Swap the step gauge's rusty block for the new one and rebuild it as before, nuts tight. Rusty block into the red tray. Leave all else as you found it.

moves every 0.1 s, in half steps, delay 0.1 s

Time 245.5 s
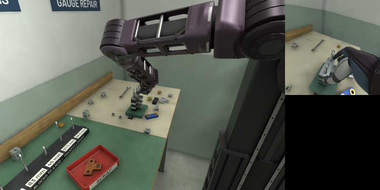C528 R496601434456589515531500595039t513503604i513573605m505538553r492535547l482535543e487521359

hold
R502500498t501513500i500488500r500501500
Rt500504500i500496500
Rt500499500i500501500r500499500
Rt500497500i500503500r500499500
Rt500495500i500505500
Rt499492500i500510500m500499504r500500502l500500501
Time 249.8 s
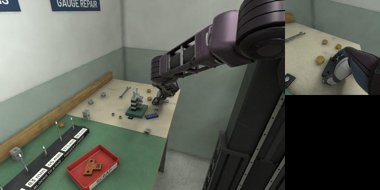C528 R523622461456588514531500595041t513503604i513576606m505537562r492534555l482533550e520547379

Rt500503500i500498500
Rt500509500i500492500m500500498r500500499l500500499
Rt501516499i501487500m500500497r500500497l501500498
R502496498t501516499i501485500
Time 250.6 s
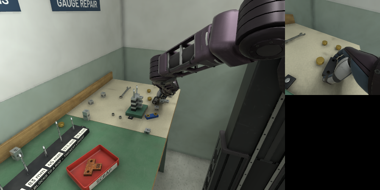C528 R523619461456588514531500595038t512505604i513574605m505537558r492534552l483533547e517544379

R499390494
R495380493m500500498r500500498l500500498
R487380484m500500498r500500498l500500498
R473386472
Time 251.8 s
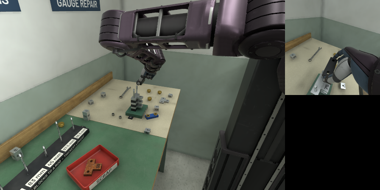C528 R497583437456588515531500595038t512505605i513574605m505538553r491535547l482535543e484513355

R487514484
hold
hold
hold
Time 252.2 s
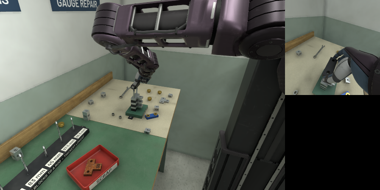C528 R494585435456588514531500595038t513505605i513574605m505538553r491535547l482535543e484512355

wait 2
R501498496
R501500496
R499502496
R501504496
R502506498
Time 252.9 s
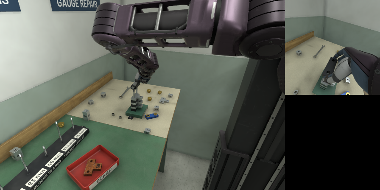C528 R494586435456588514531500595038t513505605i513574605m505538553r491535547l482535543e484512355

R504506497
R502508498
R501508496
R501510496
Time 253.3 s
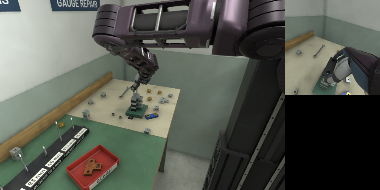C528 R494587435456589514531500595039t513505605i513574605m505538553r491535547l482535543e484513355

hold
R502502498
hold
hold
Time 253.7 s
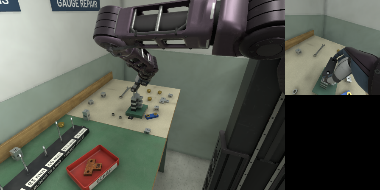C528 R494589435456588514531500595039t513505605i513574605m505538553r491535547l482535543e485514356

hold
R501512496t500516499r500501500
R501530496
R502542498
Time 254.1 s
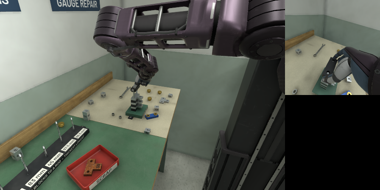C528 R494590434456588514531500595039t512505605i512574605m505538553r492536547l482535543e485515356

R502542498
R502532498
R503522495
hold
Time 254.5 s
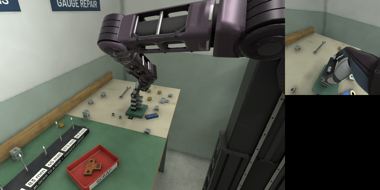C528 R494598435456588514531500595039t512505604i512574605m505538553r492536547l482535543e487519358

hold
R502498498
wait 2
Rt501508500i501492500
Rt500499500i500499500
Rt500498500i500502500
Rt500496500i500504500
Rt500492500i500509500m500499502r500500501l500500501
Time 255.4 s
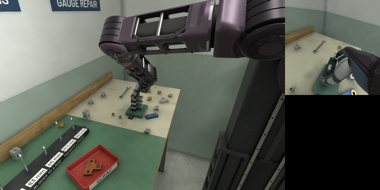C528 R494599434456588514531500595042t512502604i513577605m505538553r492536547l482535543e487519358

Rm500499505r500499504l500500503
Ri500504500m500498506r500499503l500499503
Rm500499506r500498505l501498505
R502490498i500499500m500500504r500500503l501498503
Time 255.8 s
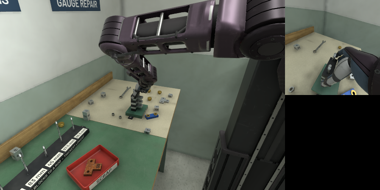C528 R494599434456588514531500595052t512495604i513584605m505536558r492535550l482535546e487519358

R503472495m500501503
R517460493r500500502l500500501
R540462485r500499502l500500502
R565480491r500499502
